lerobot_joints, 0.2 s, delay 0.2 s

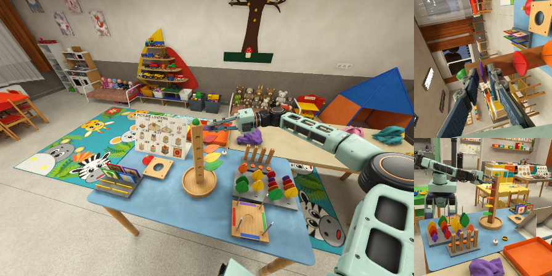R joints 19 73 79 80 9 61 -7, 445 430 427, -49 85 -21, 17 -14 -98, 20. Torso joints 387. Base. Camera -8 180 793, 65 40 -64, 52 -85 0
{"j1.pos": 19.5, "j2.pos": 73.0, "j3.pos": 78.7, "j4.pos": 80.0, "j5.pos": 9.5, "j6.pos": 61.4, "j7.pos": -6.6, "grip.pos": 15, "t1.pos": 387.2, "forward.pos": 0.0, "left.pos": 0.0, "turn_left.pos": 0.0}

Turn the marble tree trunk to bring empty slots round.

{"j1.pos": 21.1, "j2.pos": 72.4, "j3.pos": 78.4, "j4.pos": 78.6, "j5.pos": 9.7, "j6.pos": 64.2, "j7.pos": -6.0, "grip.pos": 14, "t1.pos": 387.3, "forward.pos": 0.0, "left.pos": 0.0, "turn_left.pos": 0.0}
